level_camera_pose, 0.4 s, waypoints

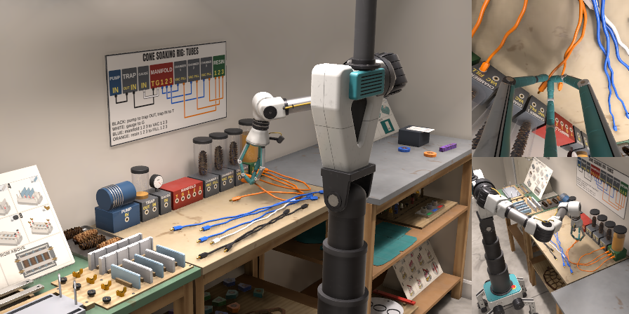R 53 716 2278, -16 99 6, -40 0 -92, 0, tips 0 -12 199, 3 3 200, -3 2 196. Base. Camera 1634, 0 26 96, 100 0 0
R513679819484599506460500408000t500500500i500500500m500500500 B500500500

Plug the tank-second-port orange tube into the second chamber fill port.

R509686836485598512438500421006t500515494i481488490m510494496
